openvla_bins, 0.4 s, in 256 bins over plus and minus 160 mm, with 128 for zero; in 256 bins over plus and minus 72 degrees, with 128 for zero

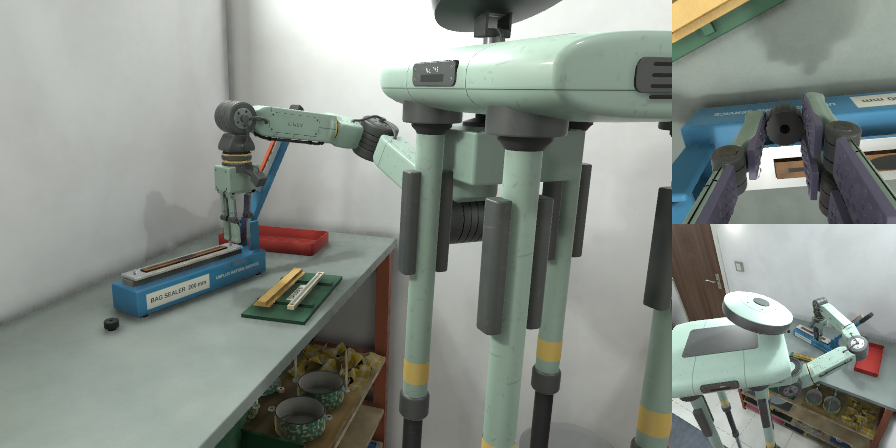R -212 17 1212, -1 97 25, -67 18 -72, 24. Base. Camera 436, 1 -97 -24

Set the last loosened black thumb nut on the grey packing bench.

138 185 121 128 165 137 30 128 128 128
